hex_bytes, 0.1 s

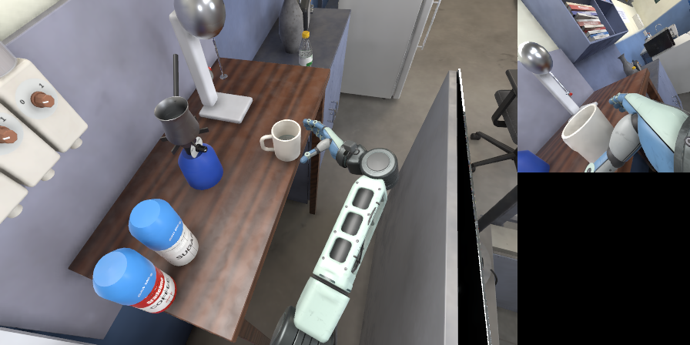R 40 587 507, -97 21 15, 15 0 99, 81, tips 12 -28 93, 18 105 94, 3 106 95, -11 106 92, -25 103 73. Camera 1775, -11 81 57, 99 13 0

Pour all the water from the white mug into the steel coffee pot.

7FE82D8858008008000008018218158007F28078008008008008008007FE7F480A
